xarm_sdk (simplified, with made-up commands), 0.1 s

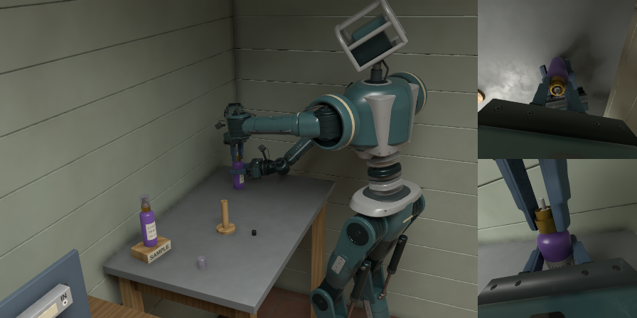R 582 184 87, 82 56 -12, 57 -83 0, 47. L 568 174 143, 0 0 -100, 11 -99 0, 29. Base. Camera -864 1389 900, 70 -60 -38, -66 -75 -5
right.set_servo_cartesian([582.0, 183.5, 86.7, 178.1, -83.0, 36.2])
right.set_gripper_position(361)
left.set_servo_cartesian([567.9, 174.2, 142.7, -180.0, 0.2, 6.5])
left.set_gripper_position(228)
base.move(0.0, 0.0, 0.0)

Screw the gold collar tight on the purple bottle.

right.set_servo_cartesian([581.9, 183.6, 86.8, 178.7, -82.9, 36.5])
right.set_gripper_position(309)
left.set_servo_cartesian([567.0, 174.9, 142.7, -180.0, 0.1, -8.9])
left.set_gripper_position(157)
base.move(-0.2, 0.0, 0.0)
